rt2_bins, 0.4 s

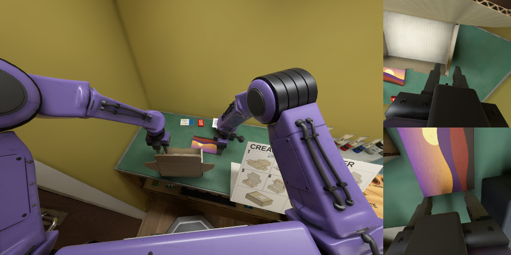R 499 -201 875, 0 0 -100, 95 -30 0, 70. L 457 109 965, 0 -1 -100, 13 99 -1, 30. Base. Head -5 50. Camera 126 -5 1518, 64 -6 -77, -9 -100 0

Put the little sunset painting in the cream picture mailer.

0 126 121 148 129 128 162 64 174 78 123 129 135 111 174 128 128 128 128 128
